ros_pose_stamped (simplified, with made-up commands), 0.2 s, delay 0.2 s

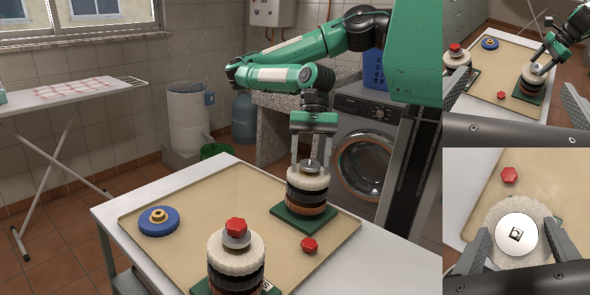R 513 -215 163, 48 21 -85, 39 -92 -1, 65. L 592 78 392, 5 -93 -36, -100 -4 -4, 110. Base. Camera 1184 -3 533, -73 -52 -44, -58 82 -1
right_pose: {position: {x: 0.5132, y: -0.2155, z: 0.1629}, orientation: {x: -0.943, y: -0.190, z: -0.267, w: 0.057}}
right_gripper: {position: 0.0646}
left_pose: {position: {x: 0.5920, y: 0.0783, z: 0.3915}, orientation: {x: 0.586, y: -0.578, z: 0.420, w: 0.381}}
left_gripper: {position: 0.1100}
base: {forward: 0.0000, left: 0.0000, turn_left: 0.000}

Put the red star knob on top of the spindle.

right_pose: {position: {x: 0.5389, y: -0.2035, z: 0.1837}, orientation: {x: -0.948, y: -0.213, z: -0.233, w: 0.046}}
left_pose: {position: {x: 0.5919, y: 0.0785, z: 0.3916}, orientation: {x: 0.586, y: -0.578, z: 0.420, w: 0.381}}
base: {forward: 0.0001, left: 0.0001, turn_left: 0.000}
